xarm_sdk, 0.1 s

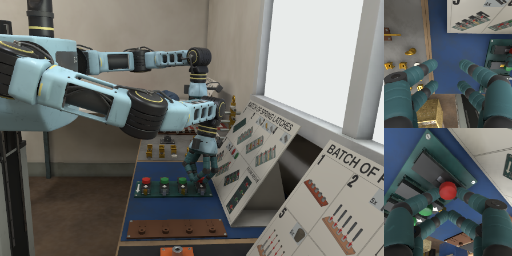R 491 -25 50, -17 -16 -97, 70 -71 0, 18, tips 18 -17 131, 19 17 131, -19 6 127, -19 -6 126. L 506 197 189, 0 -1 -100, 0 -100 1, 30, tips 19 23 131, 19 -23 131, -19 -23 131, -19 23 131. Base. Camera 371 -888 419, 11 97 -24, 99 -10 4
right.set_servo_cartesian([490.7, -25.0, 49.6, -179.7, 13.8, 44.5])
right.set_gripper_position(134)
right.move_thumb(18.0, -16.6, 130.6)
right.move_index(18.6, 17.2, 130.8)
right.move_middle(-18.6, 5.9, 126.5)
right.move_ring(-18.6, -5.6, 126.5)
left.set_servo_cartesian([506.4, 197.4, 189.3, 179.6, -0.1, 0.2])
left.set_gripper_position(226)
left.move_thumb(18.5, 23.0, 131.0)
left.move_index(18.6, -22.8, 130.9)
left.move_middle(-18.6, -23.1, 131.1)
left.move_ring(-18.6, 22.9, 130.8)
base.move(0.0, 0.0, 0.0)

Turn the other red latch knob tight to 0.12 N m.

right.set_servo_cartesian([486.0, -15.5, 49.0, -179.8, 13.9, 6.3])
right.set_gripper_position(21)
right.move_thumb(18.3, -1.0, 124.8)
right.move_index(18.6, -5.2, 120.9)
right.move_middle(-18.6, -4.2, 121.1)
right.move_ring(-18.6, 3.9, 121.8)
left.set_servo_cartesian([506.5, 197.3, 189.2, 179.7, -0.1, 0.2])
left.set_gripper_position(227)
left.move_thumb(18.5, 23.8, 131.3)
left.move_index(18.6, -22.9, 130.8)
left.move_middle(-18.6, -23.5, 131.2)
base.move(-0.1, 0.0, 0.0)
